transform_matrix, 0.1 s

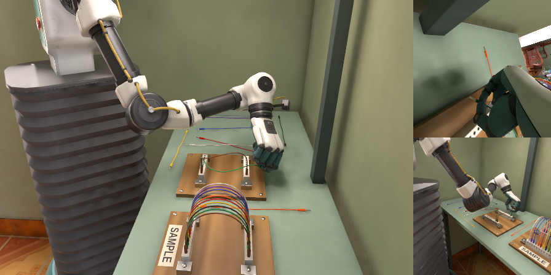R 327 -520 29, -32 7 -94, -3 -100 -7, 0, tips 18 37 106, 19 51 108, 7 44 63, -10 42 57, -22 41 52. Base. Camera -186 -1141 513, 44 78 -44, 87 -49 -1
matrix: 0.947 -0.026 -0.321 0.327 -0.003 -0.997 0.072 -0.520 -0.322 -0.068 -0.944 0.029; gripper: 0.000; thumb: 0.018 0.037 0.106; index: 0.019 0.051 0.108; middle: 0.007 0.044 0.063; ring: -0.010 0.042 0.057; little: -0.022 0.041 0.052
base: 0.000 0.000 0.000

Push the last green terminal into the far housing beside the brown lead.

matrix: 0.934 0.060 -0.353 0.326 0.062 -0.998 -0.006 -0.520 -0.352 -0.016 -0.936 0.041; thumb: 0.021 0.060 0.090; index: 0.025 0.029 0.087; middle: 0.007 0.045 0.063; ring: -0.010 0.043 0.056; little: -0.021 0.041 0.052
